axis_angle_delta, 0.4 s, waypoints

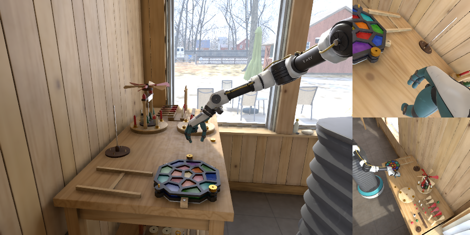R 338 -635 65, 0 0 -100, 100 -2 0, 44, tips 15 17 124, 24 76 126, 6 76 125, -9 40 66, -21 39 59. Base. Camera 578 369 489, -13 -95 -29, -99 14 0

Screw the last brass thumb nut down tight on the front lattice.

position: -11.6 -10.7 -1.3; rotation: -0.02 0.00 -1.00 19.4; gripper: 4.4; thumb: 0.0 0.1 0.0; middle: 0.0 0.0 0.0; ring: 0.0 0.0 0.0; little: 0.0 0.0 0.0
base: 0.0 0.0 0.0
